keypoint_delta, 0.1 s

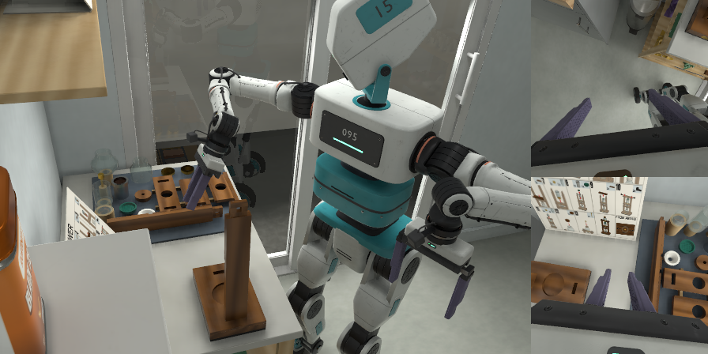R -181 863 1176, -39 88 -26, -34 12 93, 38. L 382 775 755, 0 100 0, -69 0 72, 128. Base. Camera 1042, 3 54 84, 100 -5 0

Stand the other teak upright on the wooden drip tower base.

R479527532471490504473485505 L500500500500500500500500500 B500500500
